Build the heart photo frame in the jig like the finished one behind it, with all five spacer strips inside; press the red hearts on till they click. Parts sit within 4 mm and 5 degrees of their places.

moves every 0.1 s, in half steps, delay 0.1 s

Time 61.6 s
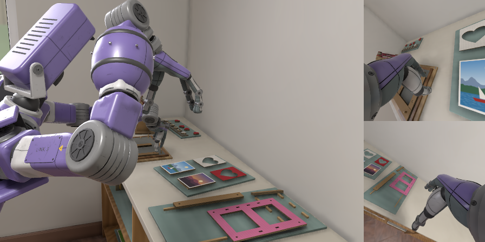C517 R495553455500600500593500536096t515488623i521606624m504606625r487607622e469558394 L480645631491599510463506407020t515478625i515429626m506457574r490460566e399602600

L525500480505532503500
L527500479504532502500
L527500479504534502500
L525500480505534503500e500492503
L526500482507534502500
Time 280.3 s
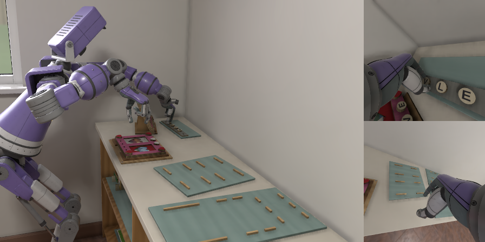C517 R461602589500600500599500489027t515518625i515576626m506543574r490540566e392576535 L485657771492600503468500405012t515472624i515434625m507456572r490460564e411579752

L500480500
L500460494
L498446476
L494450449
L492462422500502500500e500464494
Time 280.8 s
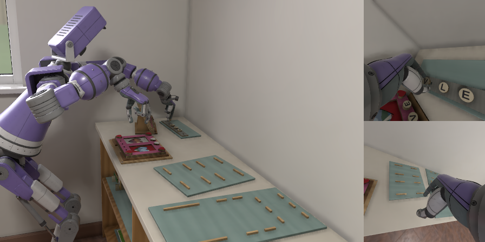C517 R461601589500600500599500489027t515518625i515576626m506543574r490540566e392576535 L485650769492600503468500405011t515471624i515434625m507456571r490460563e410575753

L489482405e511474483
L487496398e515482476
L488500394499502501500e522490469
L487500393e522492466
L487500396500502500500e522492463
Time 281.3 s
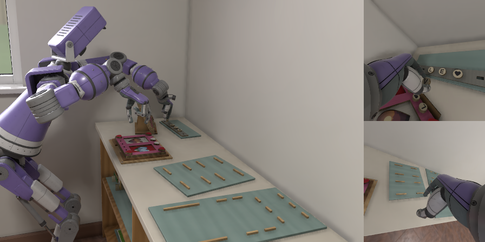C517 R461601589500600500599500489027t515518625i515576626m506543574r490540566e392576535 L481645744492600503467500406011t515471624i515434625m507456571r490460563e413569748

L484502396
L481500398500502500500
L476500399499504501500
L467500401e521494456
L459500404
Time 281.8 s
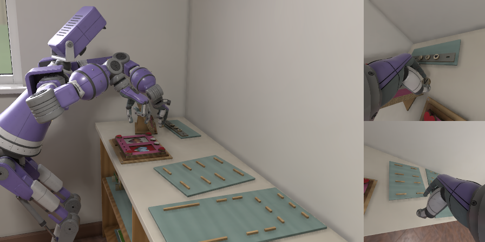C517 R461602589500600500599500489027t515518625i515576626m506543574r490540566e392576535 L476645716492600503465500406011t515471624i516434625m507456571r490460563e419568737

L453500407500502500500
L446502412
L442500416500502500500
L438500418499502501500e513498455
L435502418499502501500e513500449
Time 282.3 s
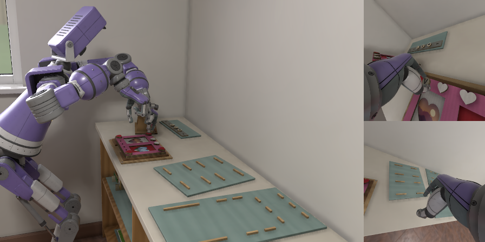C517 R461602589500600500599500489027t515518625i515576626m506543574r490540566e392576535 L462645691493600504463501407011t515471624i516434625m507456571r490460563e424568726

L434500419e512500447
L435500420501502501500e512522450
L441500426501502501500e512552456
L447502432499502501500e508572466
L454508441e505566463
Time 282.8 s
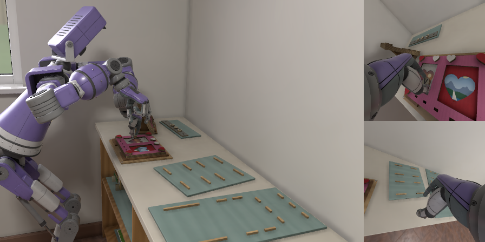C517 R461601589500600500599500489027t515518625i515576626m506543574r490540566e392576535 L444645669493600504461501408011t515471624i515434625m507456571r490460563e427572712

L464514454e502542463
L477524472500502500500e500536477
L490528487e498530490
L497522497e499520496
hold
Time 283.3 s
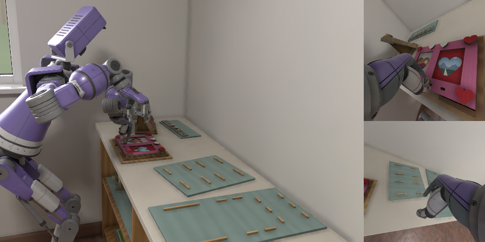C517 R461601589500600500599500489027t515518625i515576626m506543574r490540566e392576535 L436650659492600504460500408011t515471624i516434625m507456571r490460563e427585705

L500502500
hold
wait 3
L499502499501500499500
L499504499503500497500
L499506499
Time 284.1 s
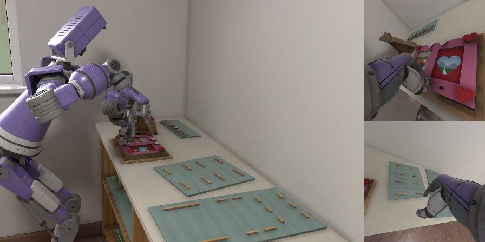C517 R461602589500600500599500489027t515518625i515576626m506543574r490540566e392576535 L436651659493600504460501408011t515471624i515434625m507456571r490460563e427586705

L499506499
L500506500
L500506500
L500504500
L500504500
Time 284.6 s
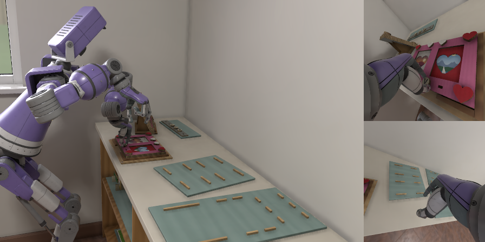C517 R461602589500600500599500489027t515518625i515576626m506543574r490540566e392576535 L436653658494600505460502408011t515471624i516434625m507456571r490460563e427587704

hold
hold
hold
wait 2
L500502500t500498500i500502500
L500504500t501500500i500501500
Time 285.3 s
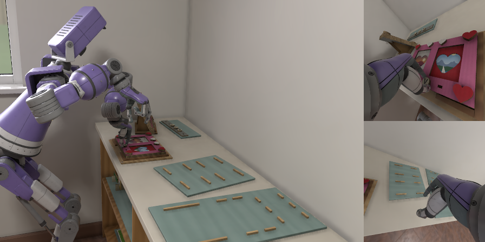C517 R461602589500600500599500489027t515518625i515576626m506543574r490540566e392576535 L436653658494600505460502408011t515471624i515434625m507456571r490460563e427588704

Lt500501500i500499500
Lt500502500i500498500
Lt500503500i500497500
Lt500504500i500497500
Lt500507500i500497500m500500501r500500501
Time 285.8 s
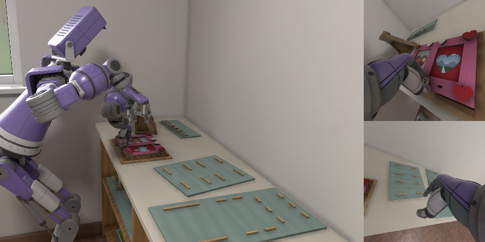C517 R461602589500600500599500489027t515518625i515576626m506543574r490540566e392576535 L436653658494600505460502408014t515473624i515431626m507456571r490460563e427588704

Lt501508501i500497500m500500502r500500502
Lt501508501r500500502
L501500499t501507501m500500502r500500502
L501484499t500504500
L500466500t500499500e503472500
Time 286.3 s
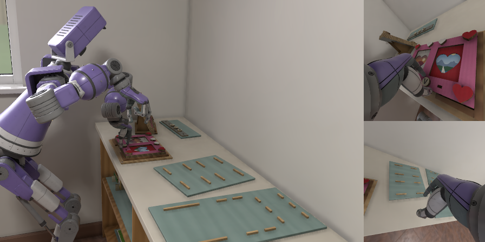C517 R461602589500600500599500489027t515518625i515576626m506543574r490540566e392576535 L436653658494600505460502408025t515482625i516428626m507456573r490460566e427588704

L500462500t500497500e503462500
L500466500e501466499
L500480500
hold
hold
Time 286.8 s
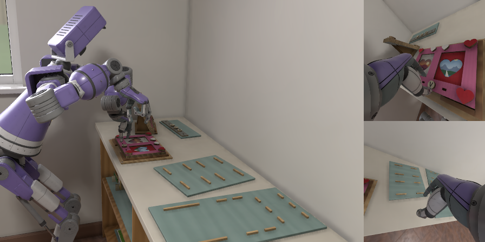C517 R461602589500600500599500489027t515518625i515576626m506543574r490540566e391576535 L436645658494600505460502408022t515479625i516428626m507456574r490460566e427581704

L500500500
hold
Le500472492
Le500448483
Le497438477
Le493438473
Re500498500 Le491442475
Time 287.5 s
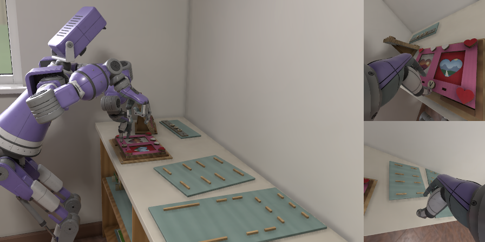C517 R461602589500600500599500489027t515518625i515576626m506543574r490540566e392576535 L436645658494600505460502408022t515479625i516428626m507456574r490460566e427572701

hold
hold
hold
hold
L512500520e503508525
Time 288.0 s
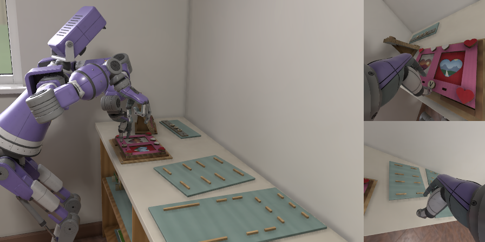C517 R461602589500600500599500489027t515518625i515576626m506543574r490540566e392576535 L436645658494600505460502408022t515479625i516428626m507456574r490460566e426565698

L526498542499502499500e502518552
L539500560499506499500e503532578
L546500573500506497500e497528583
L552502584500508497500e490510585
L556500588499508499500e483490581
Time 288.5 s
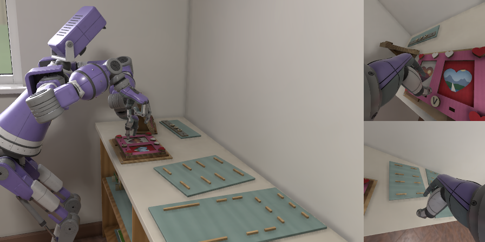C517 R461602589500600500599500489027t515518625i515576626m506543574r490540566e391576535 L444645670495600504457502410022t515479625i516428626m507456574r490460566e426570713

L557498588499510499500
L558498590500510497500
L558500590499510499500
L558500590499510499500
L557500591499510496500
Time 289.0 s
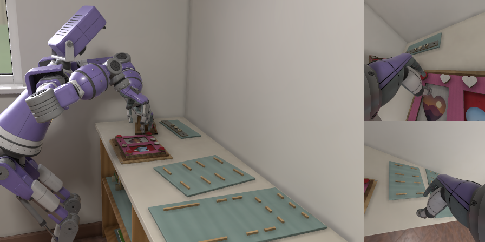C517 R461602589500600500599500489027t515518625i515576626m506543574r490540566e391576535 L460645695496600503449501414022t515479625i516428626m507456574r490460566e421567734

L557498591499510496500
L558498590499510499500
L559500591499508499500
L558500592497508497500
L558500590497510497500
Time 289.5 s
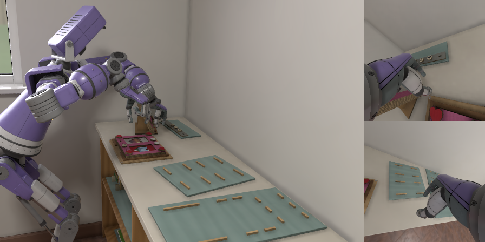C517 R461602589500600500599500489027t515518625i515576626m506543574r490540566e391576535 L476645719498600502442500419022t515479625i516428626m507456574r490460566e413568748

L554500583500508497500e486504517
L549500578500508497500
L545498569
L539500557499504499500
L530500543499504499500
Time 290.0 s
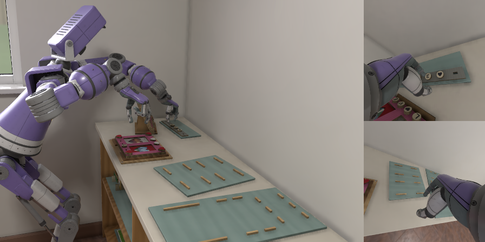C517 R461602589500600500599500489027t515518625i515576626m506543574r490540566e391576535 L490645742499600501436500423022t515479625i516428626m507456574r490460566e410571753

L523500534500504497500
L513500518
L506500508
hold
hold
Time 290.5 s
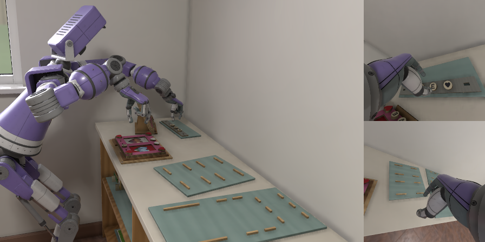C517 R461602589500600500599500489027t515518625i515576626m506543574r490540566e391576535 L496645749500600500434500425022t515479625i516428626m507456574r490460566e410573753

hold
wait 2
L500506500500490503500
L500512500501480504500
L503518497503476506500
L501520499504472507500
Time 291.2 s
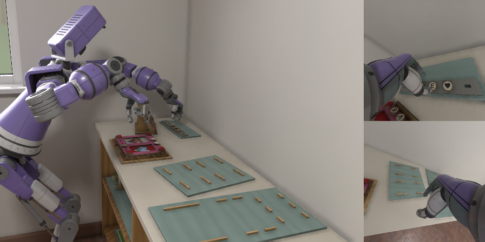C517 R461602589500600500599500489027t515518625i515576626m506543574r490540566e391576535 L496646749498600501441500419022t515479625i516428626m507456574r490460566e412575750

L500522497504470507500
L501522499504472504500
L501528499504478504500
L500532500501486504500
L500532500501492501500e514518477
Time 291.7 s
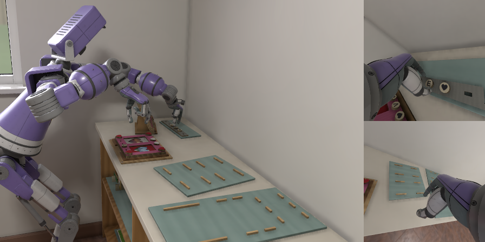C517 R461602589500600500599500489027t515518625i515576626m506543574r490540566e391576535 L496653749492600503462500408022t515479625i516428626m507456574r490460566e419581740

L500524500
L500510500500500500500
L500502500
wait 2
Lt500497500i500503500
Lt500495500i500505500
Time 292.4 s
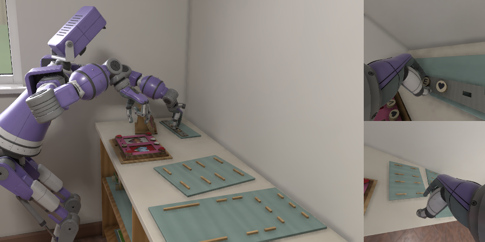C517 R461602589500600500599500489027t515518625i515576626m506543574r490540566e391576535 L496657749492600503464500407022t515479625i516428626m507456574r490460566e420584737

Lt500495500i500505500
Lt500494500i500506500
Lt500495500i500506500
Lt500495500i500507500
Lt500495499i500508499
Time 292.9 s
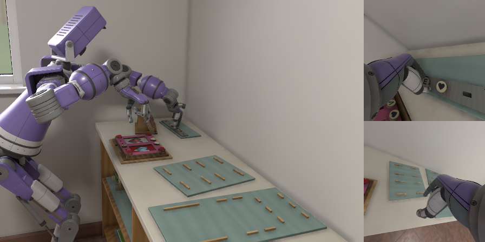C517 R461602589500600500599500489027t515518625i515576626m506543574r490540566e391576535 L496657749492600503464500407013t515472625i515432626m507456574r490460566e420584737

L499504499t500500499i501510499
Lt500496499i501507498r500500499
Lm500500498r500500498
hold
Lm500500497r500500498
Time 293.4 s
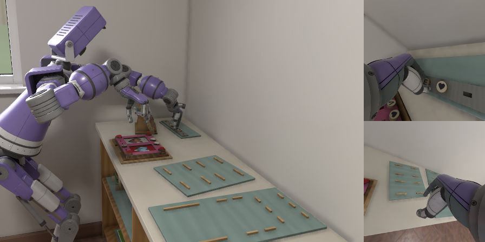C517 R461602589500600500599500489027t515518625i515576626m506543574r490540566e391576535 L496657749492600503464500407012t515473625i515436626m507456573r490460565e420584737

hold
hold
L499482499
L497462494
L490448479
L477448455
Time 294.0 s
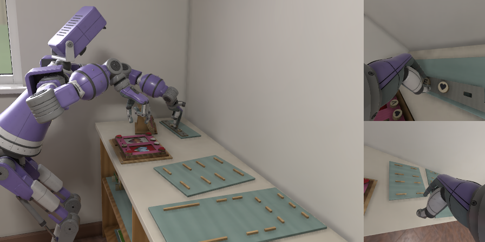C517 R461602589500600500599500489027t515518625i515576626m506543574r490540566e391576535 L496653749492600503464500407011t515472625i515436626m507456571r490460563e420581738

L462464433500502500500
L455484417e494466506
L451494410
L450498407500502503500
L449502406
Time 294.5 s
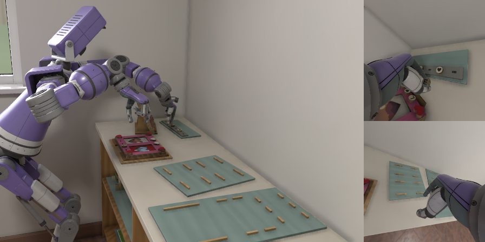C517 R461601589500600500599500489027t515518625i515576626m506543574r490540566e391576535 L486645730493600503463500407011t515472625i515436626m507456571r490460563e418572741

L449502409499502501500
L449500409e514492472
L451500407500502500500e516492463
L449502406e518500459
L451500407499502501500e519500452
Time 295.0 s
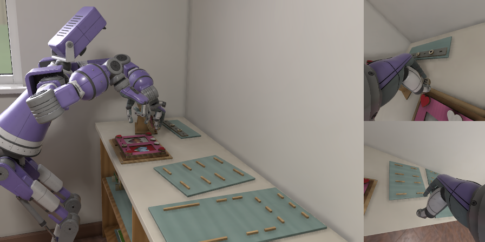C517 R461602589500600500599500489027t515518625i515576626m506543574r490540566e392576535 L471645705493600504461501408011t515472625i515436626m507456571r490460563e421570734

L449502409
L449500406
L449502406500502500500
L451500410
L449500409500502500500
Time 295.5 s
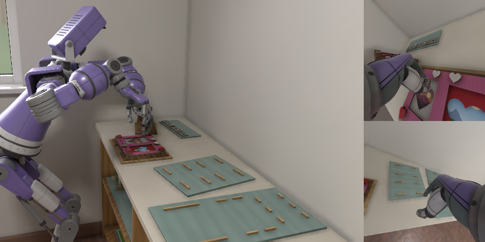C517 R461602589500600500599500489027t515518625i515576626m506543574r490540566e391576535 L457645680493600504460500408011t515472625i515436626m507456571r490460563e425571720

L450502407500502503500e510546438
L455500414e506568445
L459502424500502500500e502550443
L464506434
L471512447
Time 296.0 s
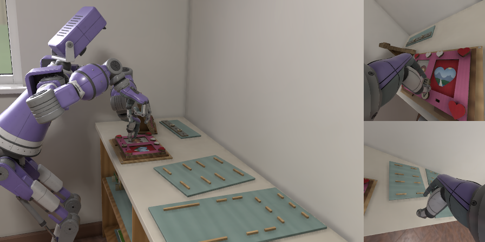C517 R461602589500600500599500489027t515518625i515576626m506543574r490540566e392577535 L444645657493600504458500409011t515472625i515436626m507456571r490460563e427582703

L483522466
L491528486
L499520496
L500510500
L500504500
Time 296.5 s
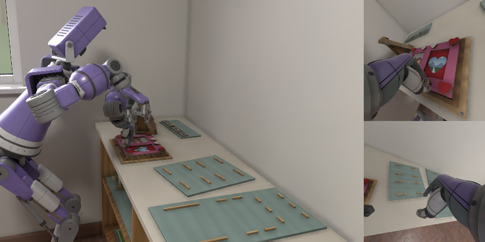C517 R461602589500600500599500489027t515518625i515576626m506543574r490540566e392577535 L440650649493600504458501409011t515472625i515436626m507456571r490460563e427587695

hold
hold
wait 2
L501502501497502500500
L501504501496502501500e499512513
L501504501e499514507
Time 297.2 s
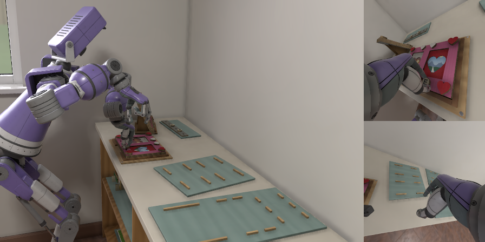C517 R461602589500600500599500489027t515518625i515576626m506543574r490540566e392577535 L440651649493600503457499410011t515472625i515436626m507456571r490460563e427587696

L500506500e499510501
L500506500e499508501
L500506500
L500506500
hold
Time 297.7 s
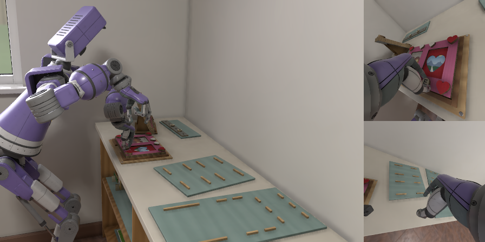C517 R461602589500600500599500489027t515518625i515576626m506543574r490540566e391576535 L440652649492600502457499410011t515472625i515436626m507456571r490460563e426590697

hold
hold
hold
hold
hold
L500504500t500497500i500502500
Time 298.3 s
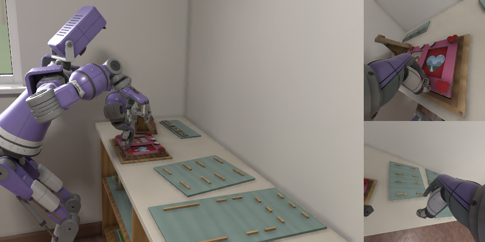C517 R461602589500600500599500489027t515518625i515576626m506543574r490540566e391576535 L440653649492600502457499410011t515472625i515436626m507456571r490460563e426590697

L500506500t500501500i500501500
Li500499500
Lt500502500i500498500
Lt500502500i500497500
Lt500503500i500496500
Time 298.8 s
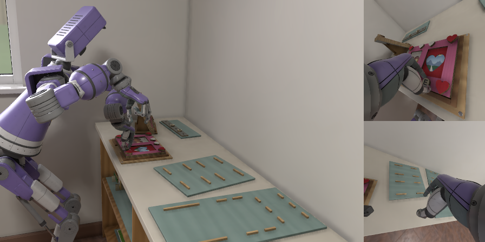C517 R461602589500600500599500489027t515518625i515576626m506543574r490540566e391576535 L440653649492600502457499410014t515474625i515435626m507456571r490460563e426590697

Lt500505500i500491500m500500501r500500501
Li500490500m500500502r500500502
Lt500502499i499491499r500500502
Li499498499m500500502r500500502
L500492500i500502500
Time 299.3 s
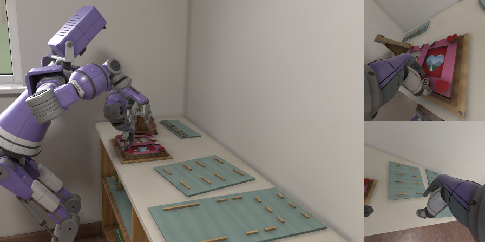C517 R461602589500600500599500489027t515518625i515576626m506543574r490540566e391576535 L440653649492600502457499410024t515479625i515425625m507456572r490460565e426590697

L500474500m500500502
L500464500t500499500e504468501
L500462500i500501500e504462501
L500472500e503472500
L500488500
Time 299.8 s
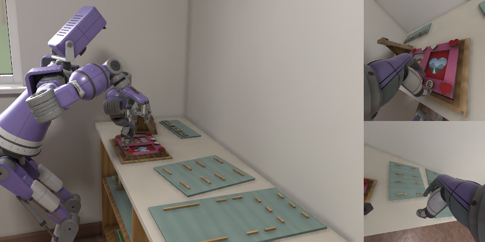C517 R461602589500600500599500489027t515518625i515576626m506543574r490540566e391576535 L440647649492600502457499410022t515479624i515427625m507456574r490460566e427585697

hold
hold
Le500488497
Le500464494
Le498444487
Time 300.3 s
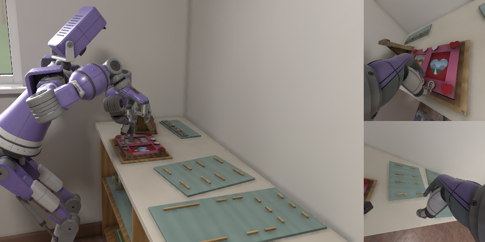C517 R461601589500600500599500489027t515518625i515576626m506543574r490540566e392576535 L440645649492600502457498410022t515478624i515427625m507456574r490460566e427582697

Le497442483
Le494440483
L500498500e494458486
Le496476493
hold
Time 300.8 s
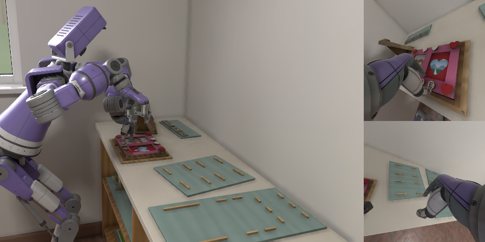C517 R461601589500600500599500489027t515518625i515576626m506543574r490540566e392576535 L440645649492600502457499410022t515478624i515427625m507456574r490460566e426568693

hold
hold
L503500503
L513500518500502500500e505512524
L526500539500504500500e508524549
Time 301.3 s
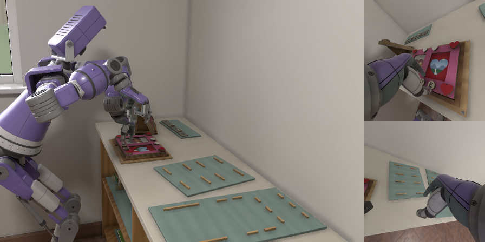C517 R461602589500600500599500489027t515518625i515576626m506543574r490540566e391576535 L440645649492600502457499410022t515478624i515427625m507456574r490460566e426568692

L538500559500504500500e508536569
L548500571500504500500e504542579
L555500581501506501500e497540589
L559498588501508501500e493510576
L559502591501508499500e488490572
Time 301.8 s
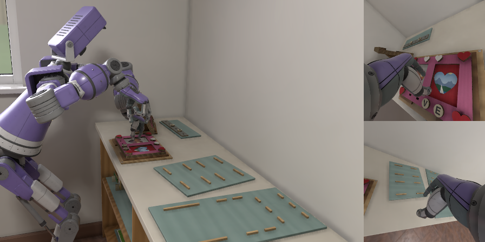C517 R461601589500600500599500489027t515518625i515576626m506543574r490540566e391576535 L451645665491600503453498412022t515478624i515427625m507456574r490460566e427576711

L558500587501508499500e487484562
L559498588500508500500e484486560
L562498588500508500500
L561500590501506499500
L559500588501506499500
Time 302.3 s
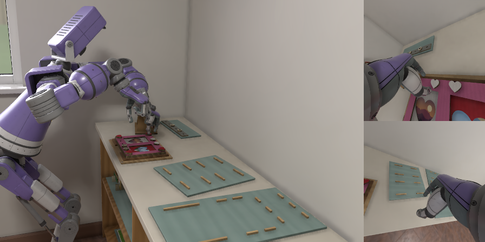C517 R461601589500600500599500489027t515518625i515576626m506543574r490540566e391576535 L468645689491600504447499415022t515478624i515427625m507456574r490460566e423574728

L559498585501508499500
L558500587501508499500
L559500588500508500500
L559500588500508500500
L556500583501506499500
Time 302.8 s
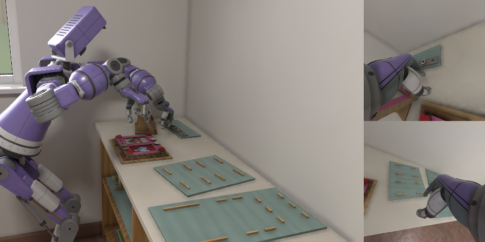C517 R461602589500600500599500489027t515518625i515576626m506543574r490540566e391576535 L484645713491599505441499419022t515478624i515427625m507456574r490460566e419575739

L554500577501506499500
L546498567501506499500
L539500557
L529500542501502499500
L523500534
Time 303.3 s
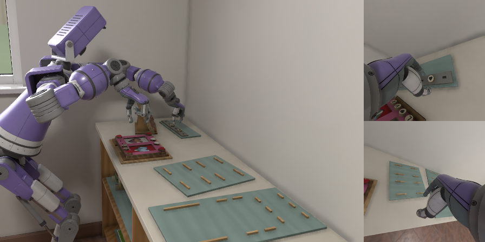C517 R461601589500600500599500489027t515518625i515576626m506543574r490540566e391576535 L498645733491599507437500423022t515478624i515427625m507456575r490460566e419578740

L514500520
L507500507499502499500
L503500500
L500500500500500500500
hold
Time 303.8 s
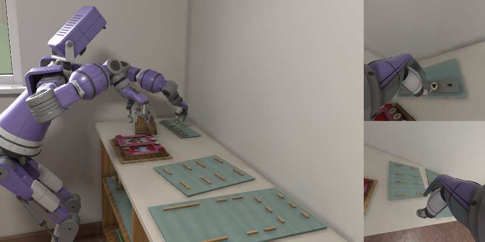C517 R461602589500600500599500489027t515518625i515576626m506543574r490540566e391576535 L502645738492599506436500424022t515478624i515427625m507456575r490460566e419579739

hold
hold
L499520499500504500500e500502500
L499540499500508500500
L499548499500508500500
L499544499500506500500
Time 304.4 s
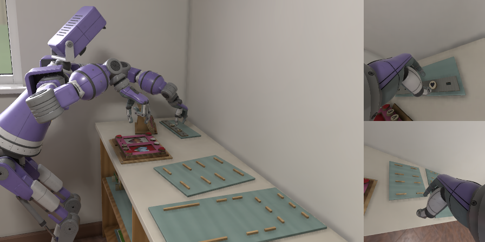C517 R461602589500600500599500489027t515518625i515576626m506543574r490540566e391576535 L501649738492599507434500425022t515478624i515427625m507456575r490460566e419580739

L499534499
L500524500
L500514500
hold
hold
